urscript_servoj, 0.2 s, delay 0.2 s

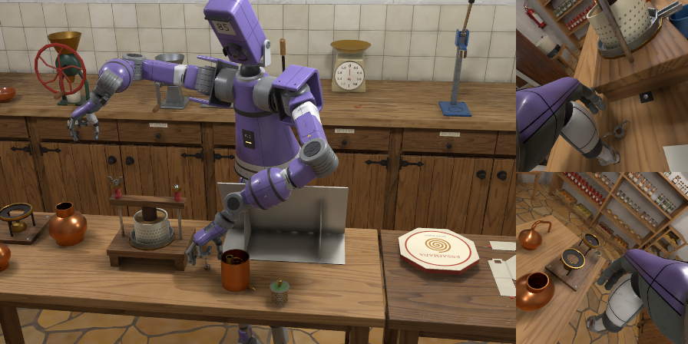R joints 124 76 -104 113 60 -96 88, 433 -423 1163, -1 -2 -100, 56 -83 1, 54, tips 15 12 124, 24 81 126, 6 81 125, -10 40 66. L joints 83 48 -109 102 42 -29 41, 448 126 870, 0 0 -100, -77 64 0, 70, tips 15 -5 126, 24 -89 126, 6 -91 126, -10 -40 66. Torso joints 522. Base. Camera 1653 1230 1959, -72 -54 -43, -59 81 -2
servoj([2.1680, 1.3349, -1.8194, 1.9786, 1.0474, -1.6784, 1.5367]) # right
rq_move(113) # right
set_thumb([0.015, 0.012, 0.124]) # right
set_index([0.024, 0.081, 0.126]) # right
set_middle([0.006, 0.081, 0.125]) # right
set_ring([-0.010, 0.040, 0.066]) # right
servoj([1.4479, 0.8427, -1.9067, 1.7721, 0.7279, -0.4988, 0.7199]) # left
rq_move(70) # left
set_thumb([0.015, -0.005, 0.126]) # left
set_index([0.024, -0.089, 0.126]) # left
set_middle([0.006, -0.091, 0.126]) # left
set_ring([-0.010, -0.040, 0.066]) # left
set_torso([0.522])
set_base([0.000, 0.000, 0.0000])

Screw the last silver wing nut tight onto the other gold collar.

servoj([1.3880, 0.8217, -1.8825, 1.7438, 0.6672, -0.4933, 0.7502]) # left
rq_move(142) # left
set_thumb([0.015, -0.017, 0.124]) # left
set_index([0.024, -0.074, 0.126]) # left
set_middle([0.006, -0.075, 0.126]) # left
set_ring([-0.010, -0.040, 0.065]) # left
set_base([0.000, 0.000, 0.0001])
